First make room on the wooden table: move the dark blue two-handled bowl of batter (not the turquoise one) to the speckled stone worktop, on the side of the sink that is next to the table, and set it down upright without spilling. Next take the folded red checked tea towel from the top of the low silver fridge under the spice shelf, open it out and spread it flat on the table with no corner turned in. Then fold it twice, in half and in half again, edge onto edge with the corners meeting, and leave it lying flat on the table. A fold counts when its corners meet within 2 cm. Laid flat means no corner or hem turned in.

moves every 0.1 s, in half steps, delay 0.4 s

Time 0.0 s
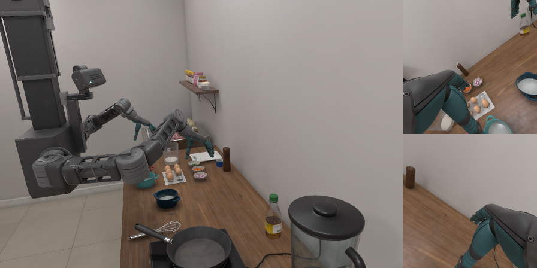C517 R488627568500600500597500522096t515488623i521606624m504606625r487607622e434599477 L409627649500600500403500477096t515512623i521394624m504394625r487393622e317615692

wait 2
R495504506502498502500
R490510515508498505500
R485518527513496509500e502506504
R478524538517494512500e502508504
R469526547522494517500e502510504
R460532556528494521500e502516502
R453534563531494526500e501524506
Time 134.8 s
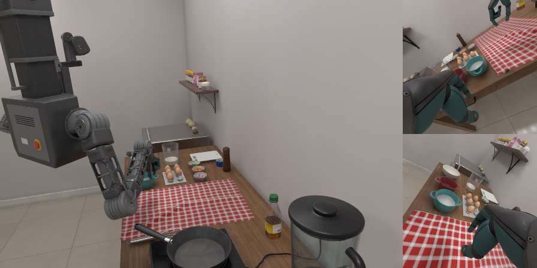C517 R426666603502600500521500598020t515522624i515571625m506544574r490540566e414645493 L335672648500600500406500467020t515477624i515429626m506456574r490460566e226595636

R587498499499490488500 L547494441500540500500
R586498501499490488500t501499500i500501500 L546494443500540500500t500501500i500499500
R584500501499492488500t500499500 L544494444500538500500
R582500501499492488500t500499500i500501500 L542494444500538500500i500499500
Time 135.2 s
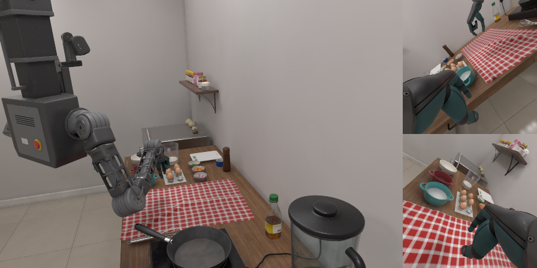C517 R442665603509600500515498599021t515522624i515572625m506544574r490540566e423642493 L344671637500600500400500491021t515478624i515428626m506456574r490460566e232603637

R580500501501492488500 L542494444500540500500
R580498501501490490500t500499500 L544494446500540500500t501501500i500499500
R580498501499490490500 L544494446500538500500
R580498501499492488500t500499500i500501500 L542494444500538500500t500501500
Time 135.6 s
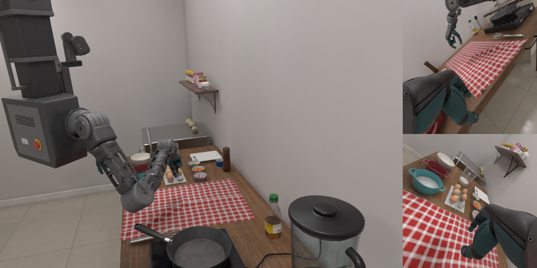C517 R460665604518598500508498600023t515521624i515573625m506544574r490540566e431637494 L353670625500600500402500519023t515479624i515427626m506456574r490460566e241612640

R578500500501492488500 L542494446498538500500
R579500499501492488500t500499500e523486513 L542494446498540500500t500501500i500499500
R580500501499492490500e522486517 L542494446500540500500
R580498501499490488500t500499500i500501500e524484519 L542494446500538500500t500501500
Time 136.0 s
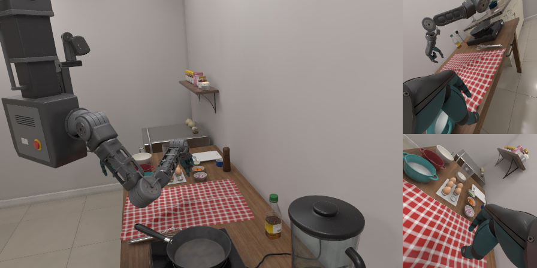C517 R477665604525597502502498600024t515520624i515574625m506544574r490540566e438633495 L363668614500600501411500545024t515480624i515426626m506456574r490460566e254619643

R580498501499490488500 L544494446500538500500
R580500501501490488500t500499500 L544494444500538500500t500501500i500499500
R584500501501492488500 L544494442500540500500
R585500499499492488500 L544492442500538500500t500501500
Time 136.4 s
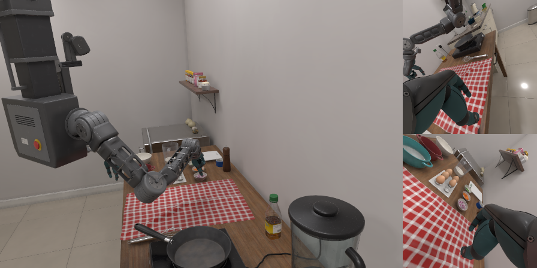C517 R491665604531595503496498600025t515519624i515574625m506544574r490540566e442631498 L370667604500600500425500566025t515481624i515425626m506456574r490460566e265623644

R585500499499490488500 L547492441500538500500
R586498501499490488500t501499500i500501500 L547494441500538500500t500501500
R584498501499492488500 L544494444500536500500
R576500502499492490500t500499500 L540494450500532500500
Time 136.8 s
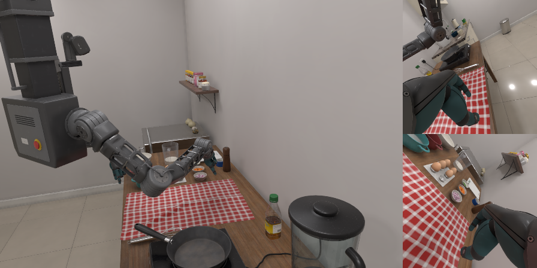C517 R509664605539592506489498599026t515519624i515575625m506544574r490540566e447627502 L380666593500600500446500584026t515481624i515425626m506456574r490460566e283627644

R556500500501494492500 L530496461500524500500
R538500500501496494500 L521498472500518500500
R518500500500498496500 L510498485
hold
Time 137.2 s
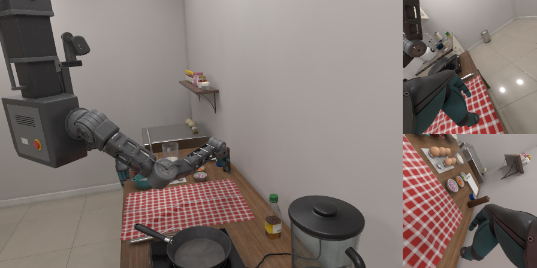C517 R528664605547588508482500598027t515518624i515576625m506544574r490540566e453622512 L390665580500600501472499596027t515482624i515424626m506456574r490460566e306627640

hold
hold
R500502498 L500502500
R500510498e500510500 L500510500e500508502
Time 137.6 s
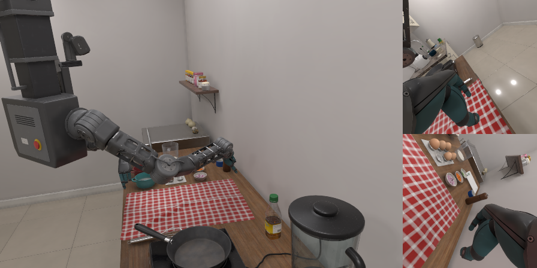C517 R534664605549587510480500598027t515518624i515576625m506544574r490540566e454620515 L393664576500600501480499598027t515482624i515424626m506456574r490460566e312627638

R500524500e500526502 L500524500e500522502
R500542500e500540502 L500540500e500538502
R500552500e500546502 L498552500e498546500
R500554500e498546502 L500554500e498548498
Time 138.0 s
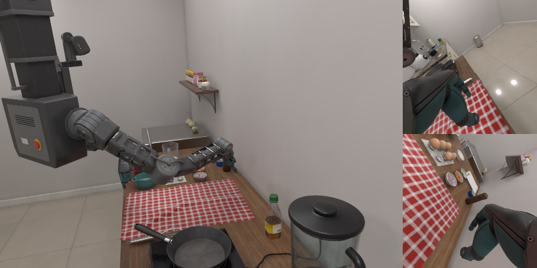C517 R534664605549587510480500598027t515518624i515576625m506544574r490540566e454621515 L393665576500600501480499598027t515482624i515424626m506456574r490460566e312627638

R498546502e500544502 L500548500e498544500
R500544500e500542500 L500544500e500542500
R500542500e500542500 L500542500e500542500
R500540500e500542500 L500540500e500542500
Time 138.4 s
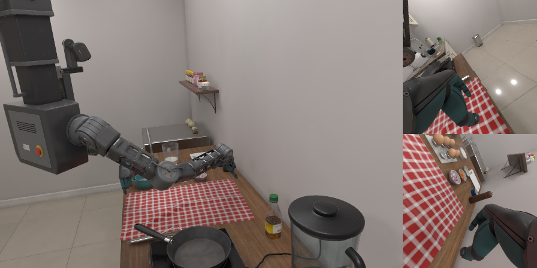C517 R534674605549587510480500598027t515518624i515576625m506544574r490540566e454630516 L393675576500600501479499598027t515482624i515424626m506456574r490460566e312636638

R500530500e502540498 L500530500e502540502
R500516500e502528496 L500516500e502526504
hold
hold
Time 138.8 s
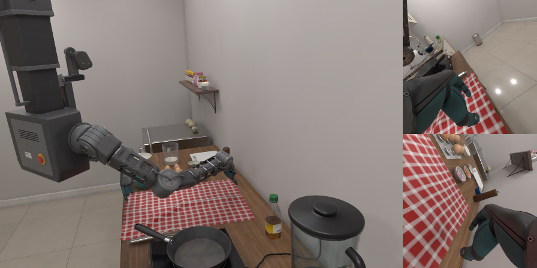C517 R534682605549587510480500598027t515518624i515576625m506544574r490540566e454636516 L393683576500600501479499598027t515482624i515424626m506456574r490460566e311643638

hold
hold
R504516500 L498514502
R510530501 L498528504498502500500
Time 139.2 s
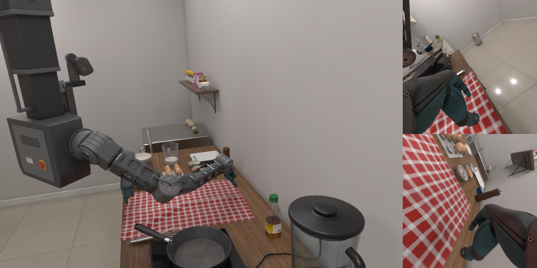C517 R534685605549587510480500598027t515518624i515576625m506544574r490540566e454642515 L393686576500600501479499598027t515482624i515424626m506456574r490460566e312648639

R514546502 L495546506496502500500
R518554500502502500500 L495556508496502500500
R518556500 L495556508498502500500
R516550500 L497548506498502498500
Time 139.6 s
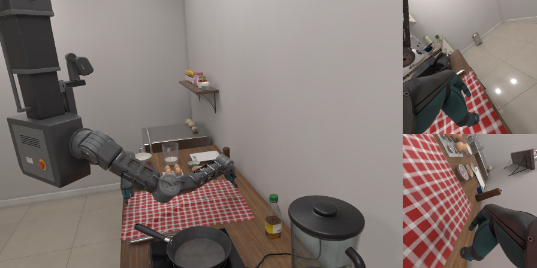C517 R535688605549587510480500598027t515518624i515576625m506544574r490540566e454642517 L393688577500600500480500598027t515482624i515424626m506456574r490460566e311649638

R510538501 L500538504
R504528500 L498530502
R502522500 L498524500
R500520500 L500520500
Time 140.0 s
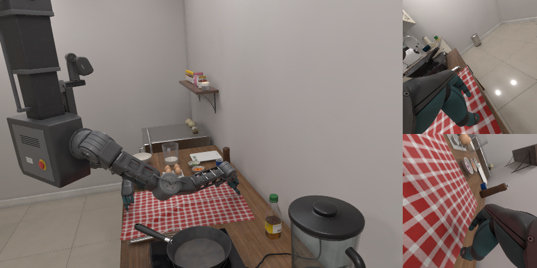C517 R538699606549587510481499598027t515518624i515576625m506544574r490540566e453643523 L392699578500600498481502598027t515482624i515424626m506456574r490460566e308652636

R500512500 L502512500
hold
hold
hold
